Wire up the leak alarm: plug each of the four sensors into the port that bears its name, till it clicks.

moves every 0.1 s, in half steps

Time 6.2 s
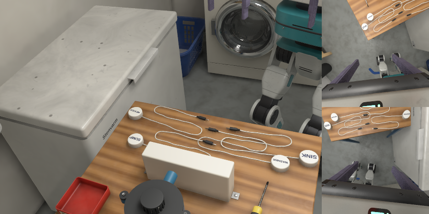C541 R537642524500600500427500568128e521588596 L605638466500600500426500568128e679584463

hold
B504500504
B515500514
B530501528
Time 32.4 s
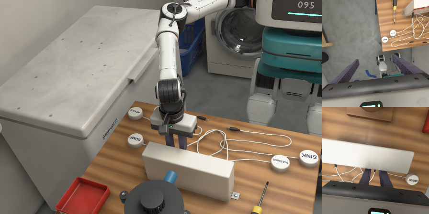C541 R483709423499600498409500541027e490628498 L613638422500600500409500542128e684583442

hold
R503494505
R505486512500502500500
R509478523500510500500
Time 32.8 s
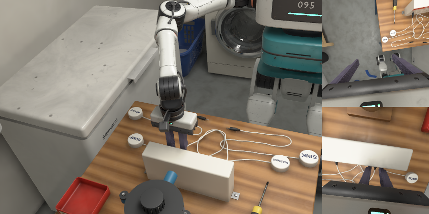C541 R484707425499600498409500542027e489626499 L613638422500600500409500542128e684583442

R514476533501520498500e484470528
R516480537501528498500e483472533
R518484541501534498500
R518490544503538500500
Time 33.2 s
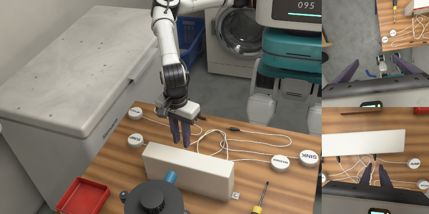C541 R488703433499600499421500561027e485621507 L613638422500600500409500542128e684584442

R518494547504540498500
R519498545503538497500
R518502544503538497500
R518504544501538498500
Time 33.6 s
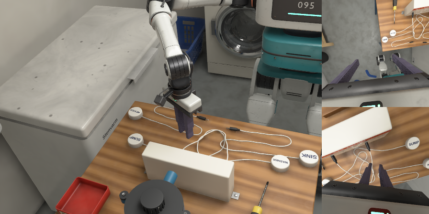C541 R492703443500600500442500582027e481619514 L613638422500600500409500542128e684584442

R519506545501538498500
R519506545503538497500
R518508544501538496500
R518510544500538497500
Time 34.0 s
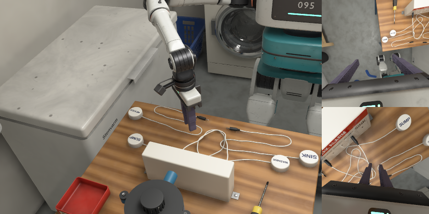C541 R496704453502600500468501595027e478619523 L613638422500600500409500542128e684584442

R518512544501538498500e491496532
R518512544503538497500e493496530
R519514542501538496500
R516516543500538497500
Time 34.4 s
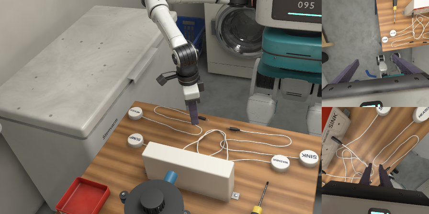C541 R500707462504600500496500600027e476619530 L613638422500600500409500542128e684584442

R516516543501538498500
R518518541501538498500
R518520541500538497500
R516522540500538497500e491528542
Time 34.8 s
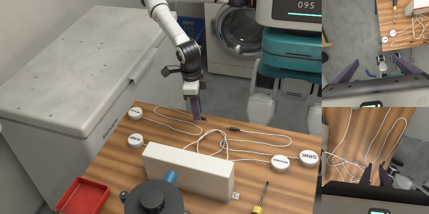C541 R503711471505600498525500597027e474621538 L613638422500600500409500542128e684584442

R516522540500538497500e493526539
R514522533500538497500
R509520523500534497500
R506518515501526498500
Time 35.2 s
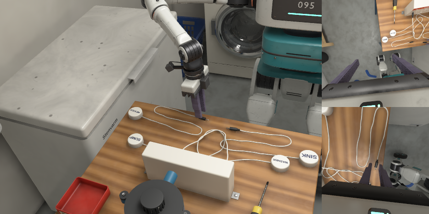C541 R506716478506600497549500587027e473626545 L613638422500600500409500542128e684584442

R502512507500516500500
R502506501
R500502500500502500500
hold
hold
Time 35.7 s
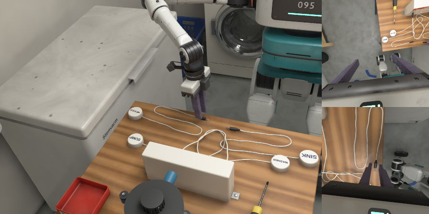C541 R506717478506600496554500584027e473626546 L613638422500600500409500542128e684584442

R500508500
R500516500500498500500
R500522500500496500500
R500524500
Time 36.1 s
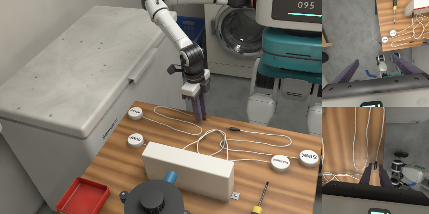C541 R506720478506600496553500585027e473627545 L613638422500600500409500542128e684584442

R500520500500498500500e498514499
R500512500e499516502
hold
hold
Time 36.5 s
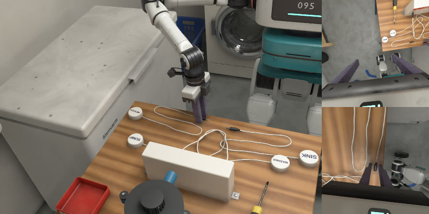C541 R506723478506600496552500585027e473630545 L613638422500600500409500542128e684584442

R500500500
R500500500500500500473
hold
hold
hold
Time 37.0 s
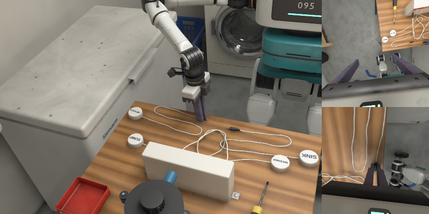C541 R506723478506600496552500585010e473630545 L613638422500600500409500542128e684584442

hold
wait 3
R500484494500510500500
R502464486500520500500
R504450461500530500500
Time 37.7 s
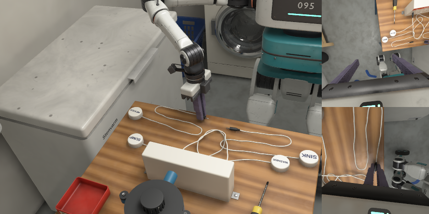C541 R506718476506600496560500580010e473629545 L613638422500600500409500542128e684584442

R505448436500536500500
R503456419500538500500
R503468413498538499500
R504478415497538500500e518480426
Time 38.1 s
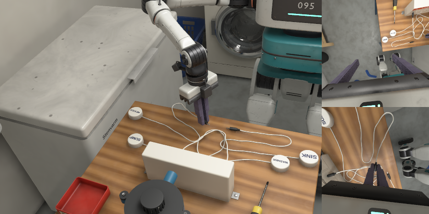C541 R507709458505600495581499559010e475624531 L613638422500600500409500542128e684584442

R506484416497538500500
R506490419499538502500
R504494424500538500500
R503496429497540500500
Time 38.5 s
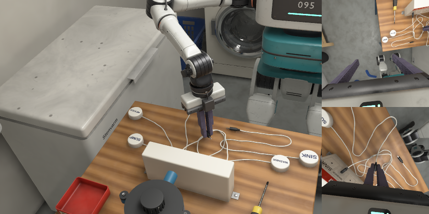C541 R508707441503600494594500533010e480622515 L613638422500600500409500542128e684584442

R501498430497540500500
R502500436497538500500
R502504442499538502500
R500504448499538502500
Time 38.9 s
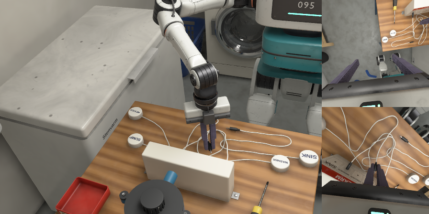C541 R509707429501600492600500508010e486623504 L613638422500600500409500542128e684584442

R500504453497538500500
R500506460497538500500e526498467
R499508467499538502500
R498506475499538502500
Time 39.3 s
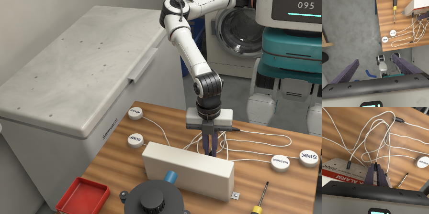C541 R509709419498600492597500475010e492623496 L613638422500600500409500542128e684584442

R497506485500534500500
R498504493498524499500
R500502497498516499500
R500500500499508502500
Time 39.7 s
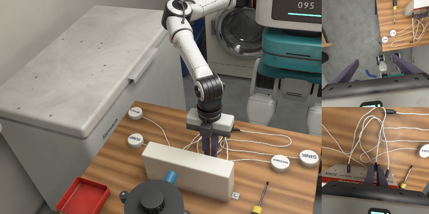C541 R509709418497600492591500459010e494624494 L613638422500600500409500542128e684584442

hold
R500498500500500500500
hold
hold
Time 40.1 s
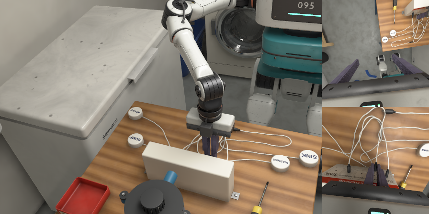C541 R509709418496600492591500459010e494623494 L613638422500600500409500542128e684584442

R498500496
R496500492
R495500490
R495500490
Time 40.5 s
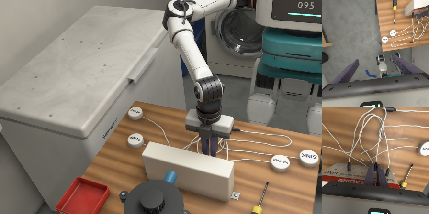C541 R508709416496600492591500459010e494624493 L613638422500600500409500542128e684584442

R498500490
R498500490
R495500490
R495500488
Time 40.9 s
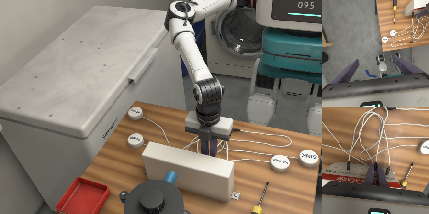C541 R507709415497600493591500459010e496625492 L613638422500600500409500542128e684584442

R493500486
R492500485496500502500
R493500484
R490500481495500503500
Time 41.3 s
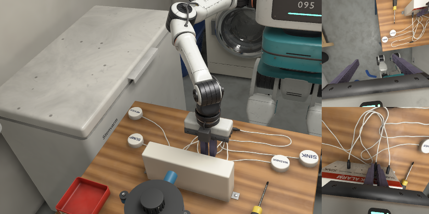C541 R507709414496600493591500459010e497625491 L613637423500600500409500542128e684584442

R488502477
R488502474492500504500
hold
hold
hold
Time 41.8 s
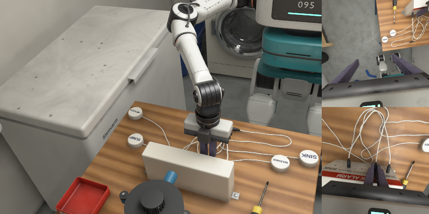C541 R506709413496600492591501459010e497626490 L613637423500600500409500542128e684584442

R496500492497500500500
R500500500498500499500
R500500503
hold
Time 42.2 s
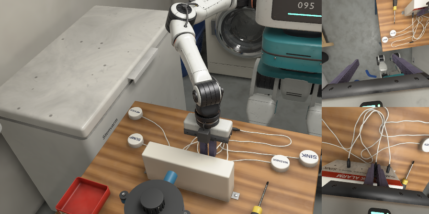C541 R506709413496600492591500459010e496625491 L613638422500600500409500542128e684584442

hold
R502500501500500500517
hold
hold
hold
